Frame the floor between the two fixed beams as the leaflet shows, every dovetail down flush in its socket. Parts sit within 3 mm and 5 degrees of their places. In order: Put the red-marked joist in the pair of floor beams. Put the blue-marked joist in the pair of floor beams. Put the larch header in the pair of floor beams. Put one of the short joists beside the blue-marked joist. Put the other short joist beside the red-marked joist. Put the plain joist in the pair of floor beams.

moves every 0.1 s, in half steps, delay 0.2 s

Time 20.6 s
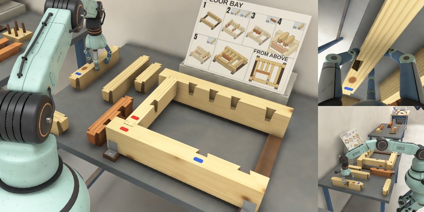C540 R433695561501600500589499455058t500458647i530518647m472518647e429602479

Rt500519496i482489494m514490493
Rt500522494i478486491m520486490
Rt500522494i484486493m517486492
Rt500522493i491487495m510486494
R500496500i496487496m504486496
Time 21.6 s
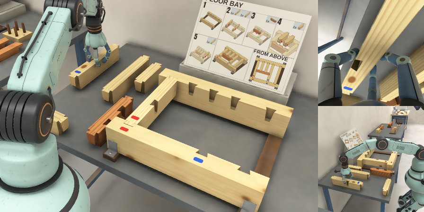C540 R432689561501600500589499455043t500461647i519517644m482517644e429597478

R522378480i498485497m502484496
R547396457
R571422435i499485497m501484497
R587454423
R594476416500500500500i500484497m500484497
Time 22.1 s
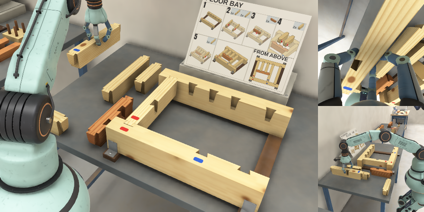C540 R440660555501600501589499455043t500460647i519516644m482516644e433577468

R595492415
R597496413500500500500i501484497m499483497
R595496415503500500500
R596496412
R596496412
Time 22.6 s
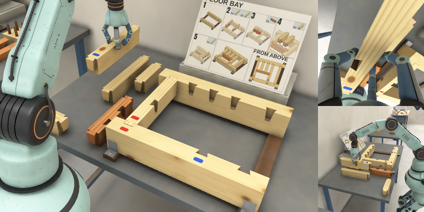C540 R468656530500600502589501455044t500459647i520515644m482515644e444560451

R595498415
R595498415500502500500i502485497
R597496413501502499500
R595496415
R595496415
